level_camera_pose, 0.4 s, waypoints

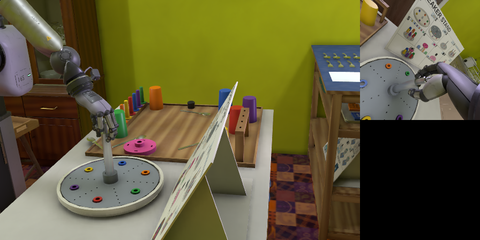R -203 383 899, 0 100 0, 78 1 -62, 28, tips 13 19 104, 20 59 105, 6 59 105, -8 34 55. Base. Camera 1336, -2 37 93, 100 4 0
R449596475500600500578501438028t500500500i500500500m500500500r500500500 B500500500

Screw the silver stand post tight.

R449596475500600500600500499028i500501500
